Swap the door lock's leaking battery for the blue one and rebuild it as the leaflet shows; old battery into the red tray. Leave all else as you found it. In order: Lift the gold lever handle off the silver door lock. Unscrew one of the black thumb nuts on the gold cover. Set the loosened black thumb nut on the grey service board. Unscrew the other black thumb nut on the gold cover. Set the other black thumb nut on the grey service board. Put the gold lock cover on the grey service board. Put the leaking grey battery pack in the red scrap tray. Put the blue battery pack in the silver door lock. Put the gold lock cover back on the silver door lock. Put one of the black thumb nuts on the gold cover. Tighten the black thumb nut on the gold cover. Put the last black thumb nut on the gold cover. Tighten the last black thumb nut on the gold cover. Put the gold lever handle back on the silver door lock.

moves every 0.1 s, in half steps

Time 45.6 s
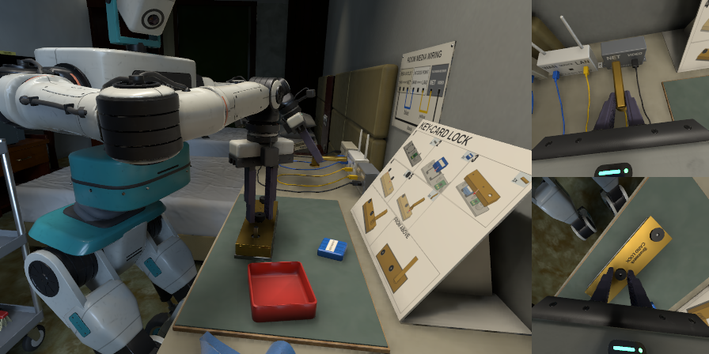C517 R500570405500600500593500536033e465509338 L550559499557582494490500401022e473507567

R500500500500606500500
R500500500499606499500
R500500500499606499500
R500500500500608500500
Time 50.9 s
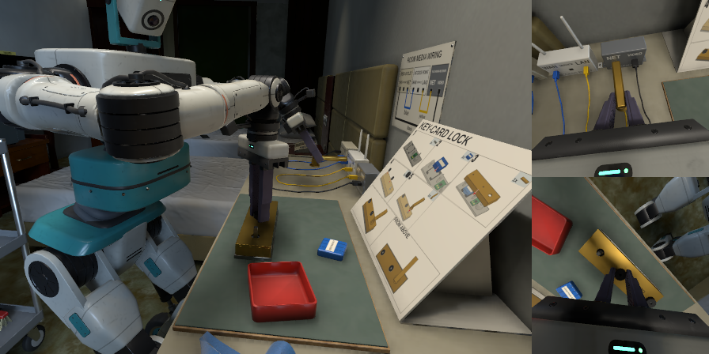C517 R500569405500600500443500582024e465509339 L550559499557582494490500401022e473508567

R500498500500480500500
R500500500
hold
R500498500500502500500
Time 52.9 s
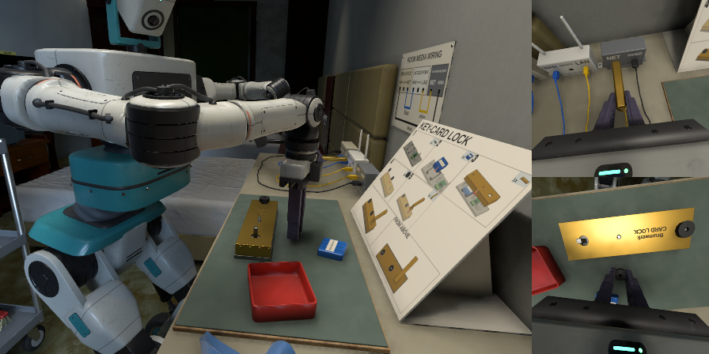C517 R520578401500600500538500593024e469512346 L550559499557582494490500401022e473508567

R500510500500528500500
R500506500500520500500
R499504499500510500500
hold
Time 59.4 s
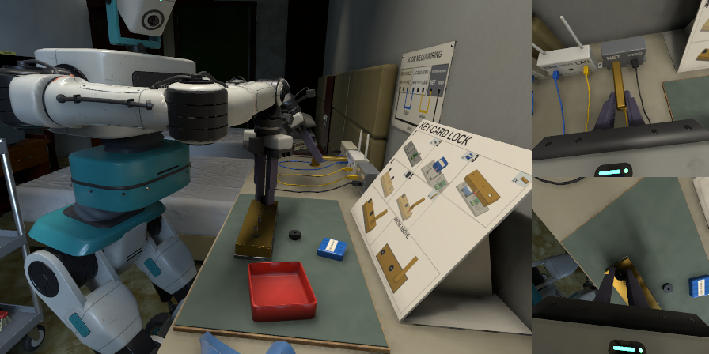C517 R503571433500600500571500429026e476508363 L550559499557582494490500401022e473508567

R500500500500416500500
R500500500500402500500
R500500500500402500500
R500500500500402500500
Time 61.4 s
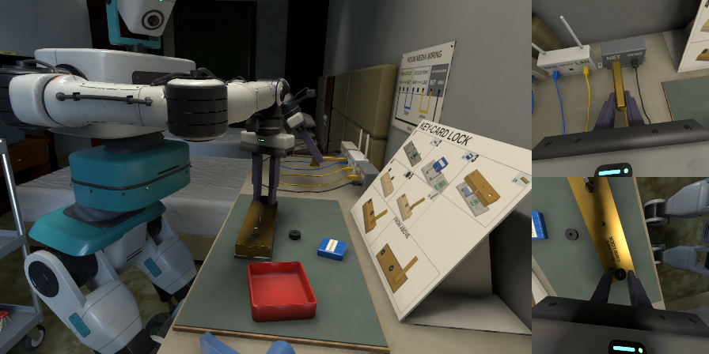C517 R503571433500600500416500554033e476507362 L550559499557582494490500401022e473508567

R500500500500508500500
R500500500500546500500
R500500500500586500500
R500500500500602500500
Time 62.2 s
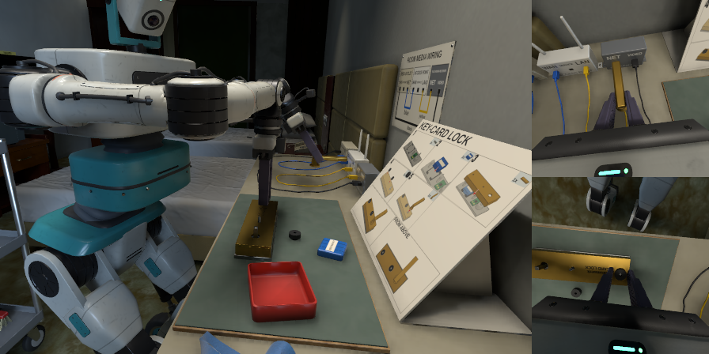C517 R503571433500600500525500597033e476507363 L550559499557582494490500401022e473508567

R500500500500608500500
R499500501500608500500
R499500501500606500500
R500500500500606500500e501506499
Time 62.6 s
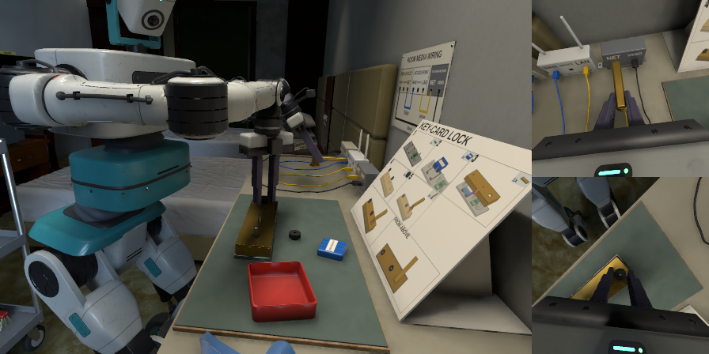C517 R503571433500600500588501547033e476506363 L550559499557582494490500401022e473508567

R501500499500606500500
R500500500500606500500
R499500499500606500500
R500500500499606499500
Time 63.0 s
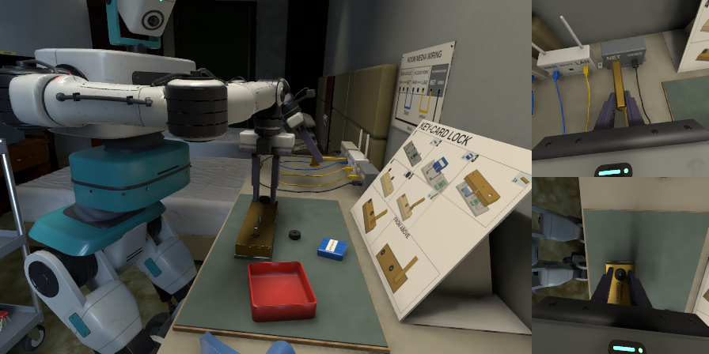C517 R503571432499600500595500468033e476507362 L550559499557582494490500401022e473508567

R500500500499608499500
R500500500500608500500
R500500500500606500500
R500500500500606500500
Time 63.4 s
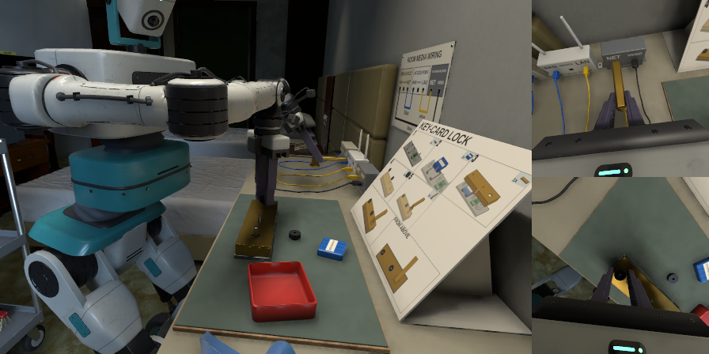C517 R503571433500600500541500409033e476507363 L550559499557582494490500401022e473508567

R500500500500606500500e499510499
R500500500500606500500
R500500500499606499500
R500500500499608499500
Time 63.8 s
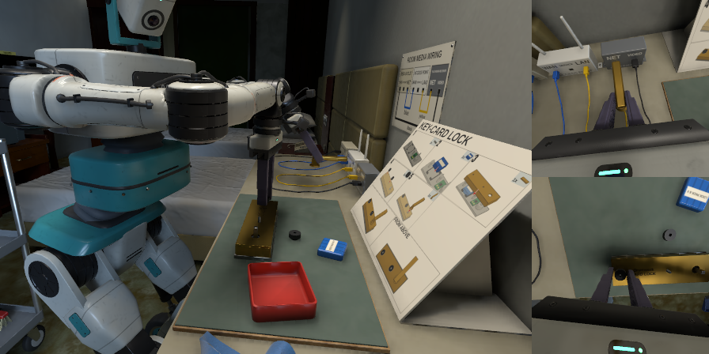C517 R503571433500600500461500408033e476508363 L550559499557582494490500401022e473508567

R500500500500608500500
R500500500500606500500
R500500500500606500487
R500500500500606500500
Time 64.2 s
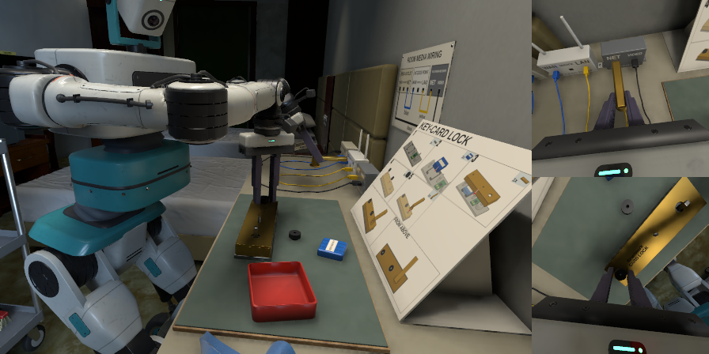C517 R503571433500600500406500466033e476508363 L550559499557582494490500401022e473508567

R500500500500600500500
R500500500500562500500
R500500500
hold
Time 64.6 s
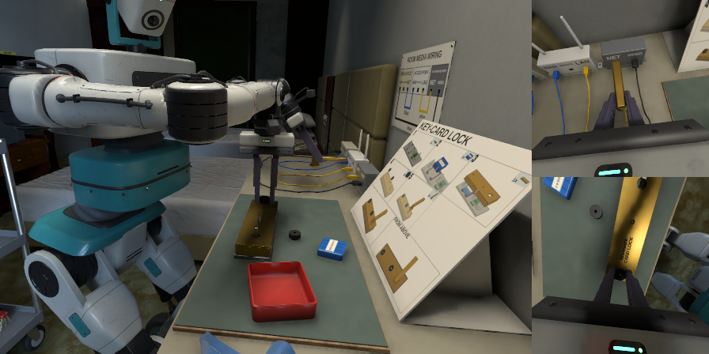C517 R503571433500600500400500503026e476508362 L550559499557582494490500401022e473508567

R500500500500500500490
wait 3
R500500500500454500500
R500500500500408500500
R500500500500394500500
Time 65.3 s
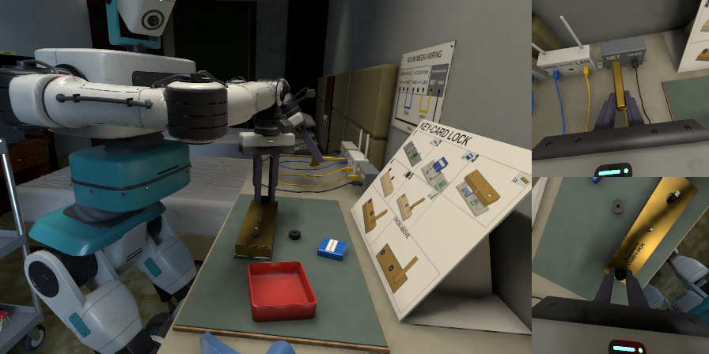C517 R503571433500600500409500459026e476508362 L550559499557582494490500401022e473508567

R500500500500394500500
R500500500500394500500
R500500500500394500500
R500500500500392500500
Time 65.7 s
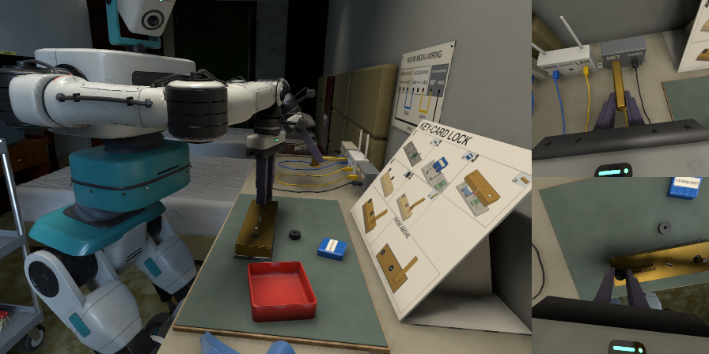C517 R503571433500600500467500406026e476507362 L550559499557582494490500401022e473508567

R500500500500392500500
R500500500500394500500
R500500500500394500500
R500500500500392500500
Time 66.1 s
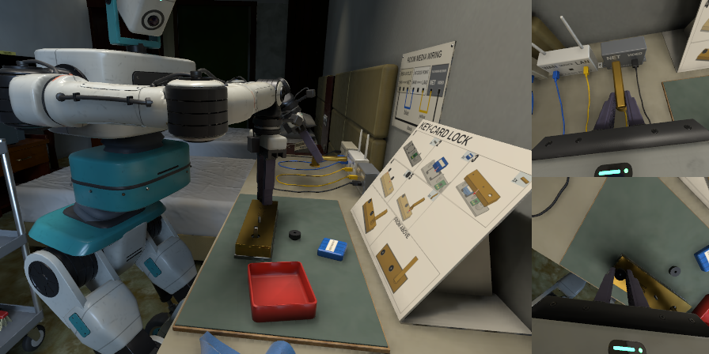C517 R503571433500600500547500412026e476507363 L550559499557582494490500401022e473508567

R500500500500392500500
R500500500500394500500
R500500500500394500500
R500500500500394500500
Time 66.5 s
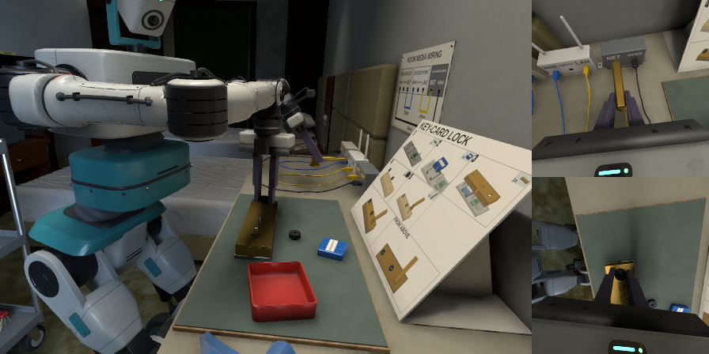C517 R503571433500600500597500474026e476507362 L550559499557582494490500401022e473508567

R500500500500394500500
R500500500500392500500
R500500500500392500500
R500500500500394500500
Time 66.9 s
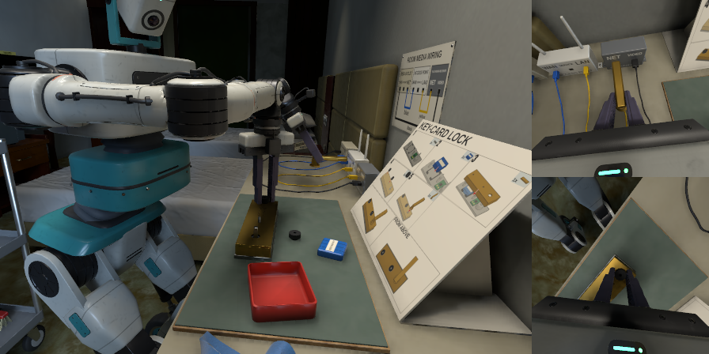C517 R503571433500600500585500553026e476507362 L550559499557582494490500401022e473508567

R500500500500394500500
R500500500500392500500
R500500500499392501500
R500500500499394501500
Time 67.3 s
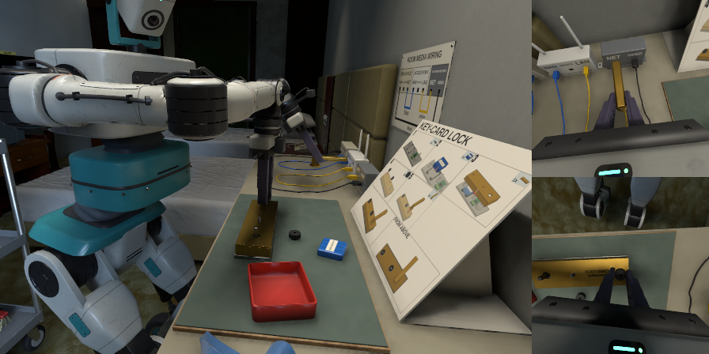C517 R503571433500600500519500598026e476507362 L550559499557582494490500401022e473508567

R500500500500394500500
R500500500500394500500
R500500500499394501500
R500500500499392501500
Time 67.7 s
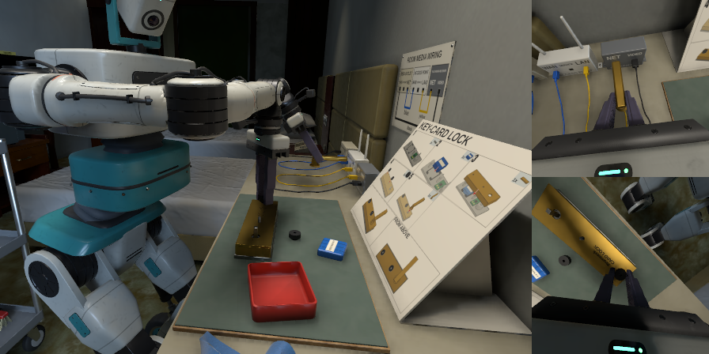C517 R503571433500600500441500581026e476507362 L550559499557582494490500401022e473508567

R500500500500400500510
R500500500500438500507
hold
hold
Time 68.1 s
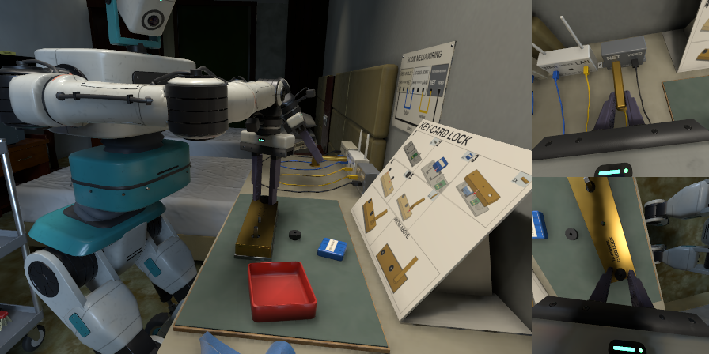C517 R503571433500600500415500553036e476507363 L550559499557582494490500401022e473508567

R500500500500508500500
R500500500500546500500
R500500500500586500500
R500500500500604500500
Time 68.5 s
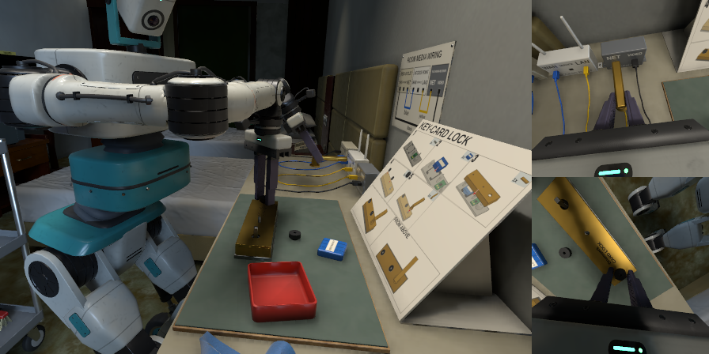C517 R503571433500600500447500585033e476506363 L550559499557582494490500401022e473508567

R500500500500606500500
R500500500500606500500e501504499
R500500500500608500500
R500500500500608500500
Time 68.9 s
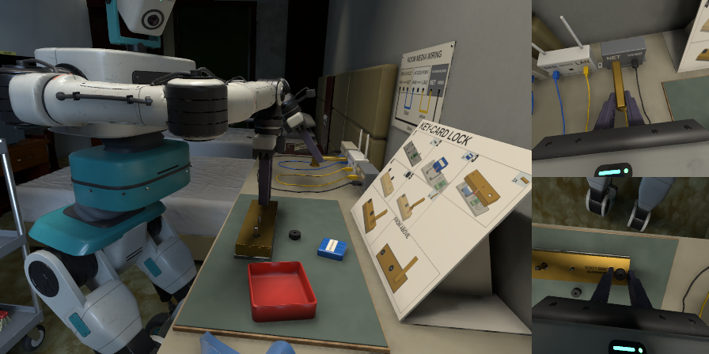C517 R503571433500600500526500597033e476507363 L550559499557582494490500401022e473507567

R499500499500606500500
R500500500500606500500
R500500500500606500500
R499500501500606500500
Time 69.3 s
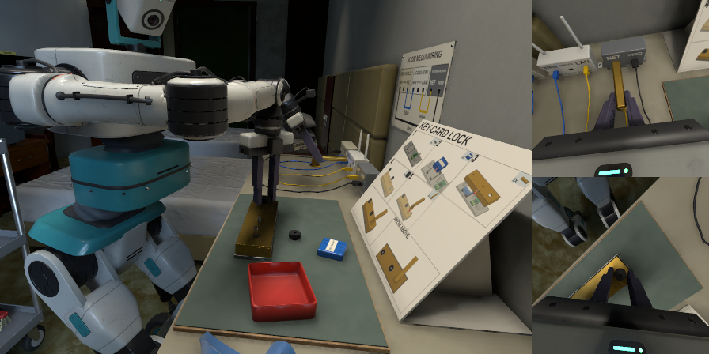C517 R503571433500600500588500547033e476507362 L550559499557582494490500401022e473507567

R500498500500606500500
R500498500500606500500e501504501
R500500500500608500500
R500502500500608500500
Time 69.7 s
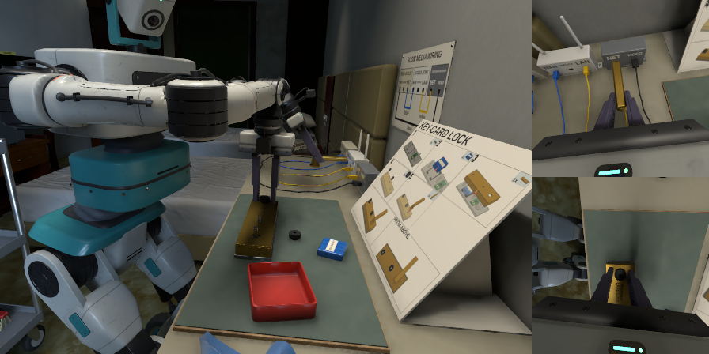C517 R503571433500600500595500467033e476507363 L550559499557582494490500401022e473508567

R500500500500606500500
R500500500500606500500
R500500500499606499500
R499500499499606499500
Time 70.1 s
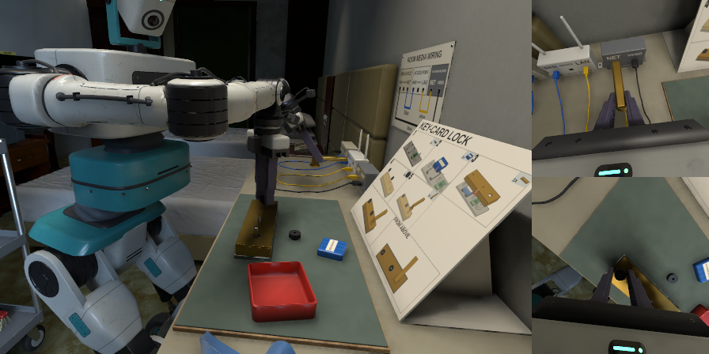C517 R503571433500600500541500409033e476507363 L550559499557582494490500401022e473508567

R500500500500606500500
R500500500500608500500
R499500501500608500500
R500500500500606500500e499508501
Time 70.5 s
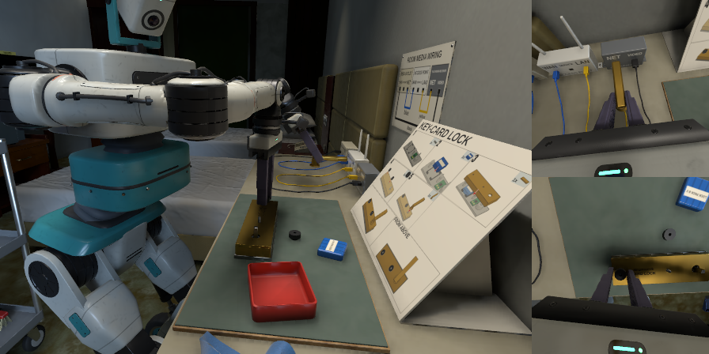C517 R503571433500600500461500408033e476507363 L550559499557582494490500401022e473508567

R500500500500606500500
R500500500500606500500
R500500500500606500487
R500500500500606500500
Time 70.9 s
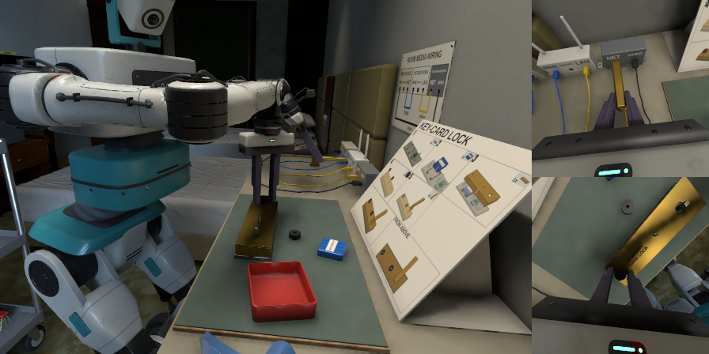C517 R503571433500600500406500465033e476508362 L550559499557582494490500401022e473507567

R500500500500600500500
R500500500499562501500
hold
R500500500500502500500
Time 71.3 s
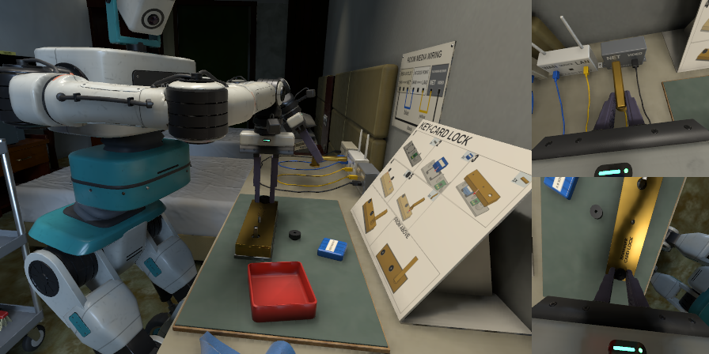C517 R503571433500600500400500502026e476508363 L550559499557582494490500401022e473507567

R500500500500500500490
hold
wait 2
R500500500500454500500
R500500500500408500500
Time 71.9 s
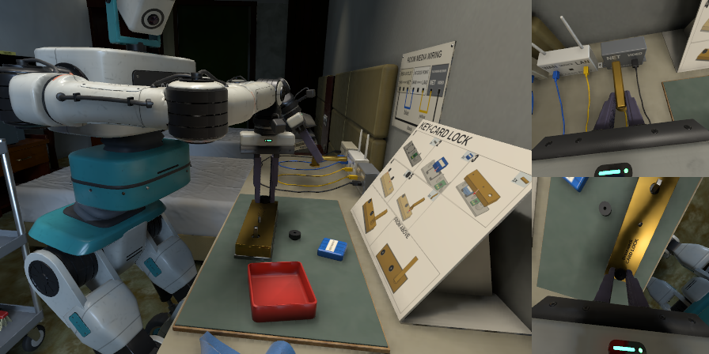C517 R503571433500600500402500478026e476508363 L550559499557582494490500401022e473507567

R500500500500394500500
R500500500500394500500
R500500500500394500500
R500500500500394500500
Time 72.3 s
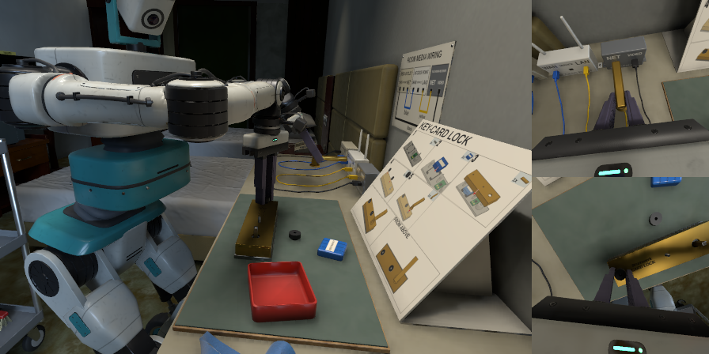C517 R503571433500600500449500414026e476507363 L550559499557582494490500401022e473507567

R500500500500394500500
R500500500501394501500
R500500500501392501500
R500500500500392500500
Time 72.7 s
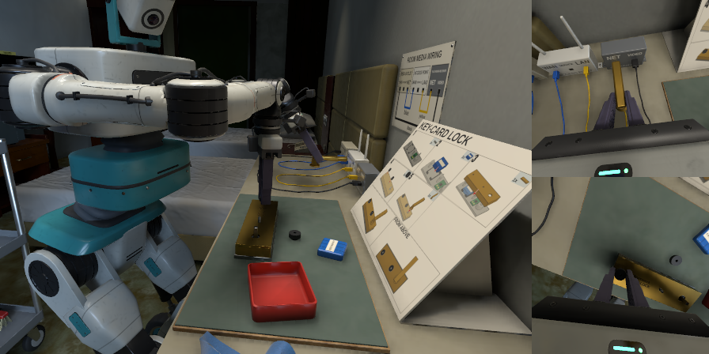C517 R503571433500600500528500404026e476507362 L550559499557582494490500401022e473507567

R500500500500394500500
R500500500500394500500
R500500500500392500500
R500500500500392500500
